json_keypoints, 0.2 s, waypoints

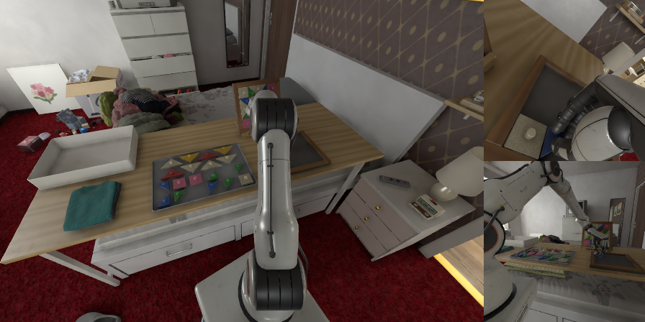R 581 -457 51, -3 -3 -100, -34 -94 4, 5, tips 22 52 177, 34 79 178, 9 79 179, -14 59 86, -30 57 78. Base. Camera 11 114 728, 60 -35 -72, -50 -86 0
{"arm": {"points": [584.5, -452.6, 171.3, 585.5, -444.9, 50.8, 576.8, -468.5, 51.9], "thumb": [21.9, 52.4, 177.0], "index": [33.6, 78.7, 178.3], "middle": [9.1, 79.2, 178.5], "ring": [-14.0, 58.7, 85.7], "little": [-30.5, 56.8, 77.9]}, "base": [0.0, 0.0, 0.000]}

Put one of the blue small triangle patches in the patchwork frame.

{"arm": {"points": [585.8, -452.3, 166.5, 586.1, -447.1, 46.2, 579.2, -465.9, 47.1], "thumb": [22.4, 56.7, 175.9], "index": [33.3, 76.8, 177.5], "middle": [8.9, 76.7, 177.4], "ring": [-14.1, 58.9, 85.7], "little": [-29.9, 56.7, 77.9]}}
